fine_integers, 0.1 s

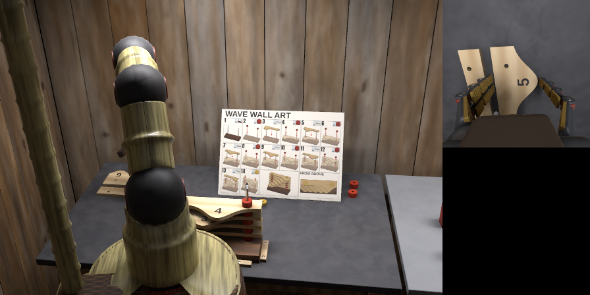R 660 123 17, -1 0 -100, -98 20 1, 109. Camera -888 -145 1015, 88 1 -47, -2 -100 -4
66041,12276,1711,19837,-24237,-63,10856

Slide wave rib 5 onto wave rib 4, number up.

65999,12322,1431,19858,-24267,-33,8552
